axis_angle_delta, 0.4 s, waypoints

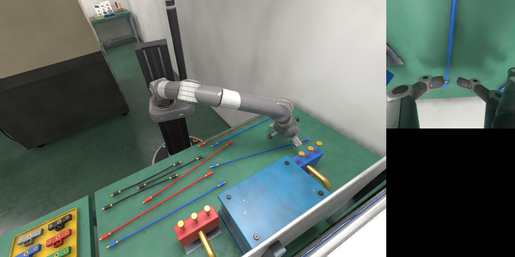R 489 645 52, -9 44 -89, -99 -13 3, 26, tips 0 -26 158, 30 124 157, 0 23 160, -30 124 157. Base. Camera 1047 119 811, -72 3 -70, 16 98 -12

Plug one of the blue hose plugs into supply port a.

position: -0.7 8.7 -0.1; rotation: 0.26 -0.97 -0.01 3.7; gripper: 2.6; thumb: 0.0 0.0 0.0; index: 0.0 0.0 0.0; middle: 0.0 0.0 0.0; ring: 0.0 0.0 0.0
base: 0.0 0.0 0.0
